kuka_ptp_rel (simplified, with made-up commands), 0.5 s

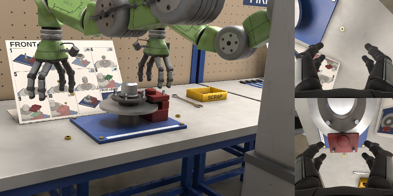R joints -16 8 36 71 117 151 133, 525 -72 149, 1 0 -100, 100 0 1, 102, tips 18 -58 146, 18 59 147, -18 59 147, -18 -59 147. L joints 12 -9 75 36 45 -127 -27, 522 290 142, 0 0 -100, -50 86 0, 105, tips 19 61 147, 18 -60 147, -18 -61 147, -18 61 147. Torso joints 845. Base. Camera -407 579 364, 81 -54 -24, -55 -84 5

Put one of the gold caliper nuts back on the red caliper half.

R: PTP_REL {A1 9.41, A2 -7.20, A3 13.77, A4 -8.07, A5 3.63, A6 -4.28, A7 -25.15}
R: GRIP(69.8)
R: SET_thumb({thumb_x 0.0, thumb_y 10.4, thumb_z 0.4})
R: SET_index({index_x 0.0, index_y -18.9, index_z -9.6})
R: SET_middle({middle_x 0.0, middle_y -19.1, middle_z -10.8})
R: SET_ring({ring_x 0.0, ring_y 18.6, ring_z -9.6})
L: PTP_REL {A1 -0.02, A2 0.14, A3 -0.44, A4 0.06, A5 -0.24, A6 0.37, A7 -0.21}
L: GRIP(105.5)
SET_torso({t1 2.1})
